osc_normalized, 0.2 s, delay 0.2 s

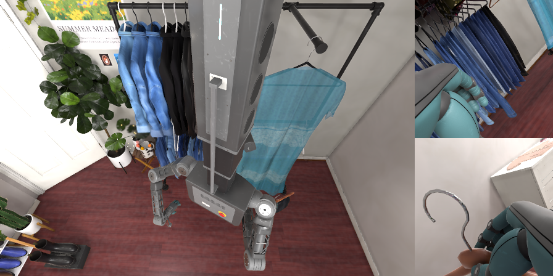R 244 -315 952, 77 -46 -44, -49 -87 6, 14, tips 16 32 124, 24 61 125, 7 60 125, -10 43 56. L -60 352 656, 37 0 -93, -93 0 -37, 52, tips 15 -13 124, 21 -80 125, 4 -80 125, -13 -81 122. Base. Camera -433 -179 2285, 55 33 -77, 50 -87 -1

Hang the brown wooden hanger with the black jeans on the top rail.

[0.000, 0.000, 0.000, 0.000, 0.000, 0.000, 1.00, 0.000, 0.000, 0.000, 0.000, 0.000, 0.000, 0.000, 0.000, 0.000, 0.000, 0.000, 0.000, 0.000, 0.000, 0.000, 0.000, 0.000, 0.000, -0.09, 0.000, 0.000, 0.000, 0.000, 0.000, 0.000, 0.000, 0.000, 0.000, 0.000, 0.000, 0.000, 0.022, -0.029, 0.000]
